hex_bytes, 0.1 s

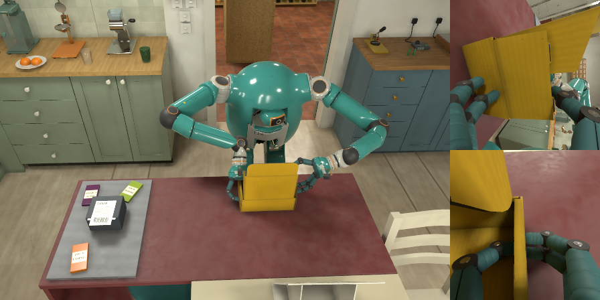R 64 1092 972, 1 70 -71, -100 -2 -3, 4, tips 0 -14 130, 12 6 130, -12 7 130. L 279 1005 1027, -93 35 -14, -37 -91 18, 89, tips 0 48 146, 12 -69 144, -12 -47 146. Base. Camera 1113, 0 64 76, 100 0 0

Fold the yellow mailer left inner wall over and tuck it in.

800800800800800800FFF8008008008008008008008008008098037DD7537FD7F74C480080080080094186D800800800800800800
